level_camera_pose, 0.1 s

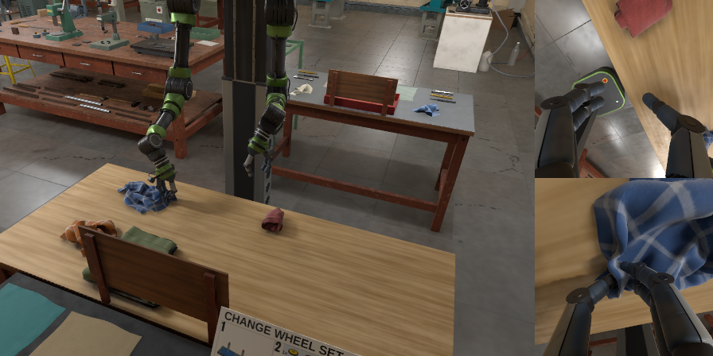R -393 1005 1450, -3 100 1, -85 -3 53, 0, tips 0 -8 145, 12 3 147, -12 3 147. L -12 859 1429, 0 100 0, -78 0 -63, 52, tips 0 35 145, 12 -34 146, -12 -35 146. Base. Camera 1832, 2 53 85, 100 -3 0
R402751612497600501415497553000t500500500i500500500m500500500 L497715607500600500422500437052t500500500i500500500m500500500 B500500500

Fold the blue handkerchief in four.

R402746612497600499415498553000t500529482i500476487m500475486
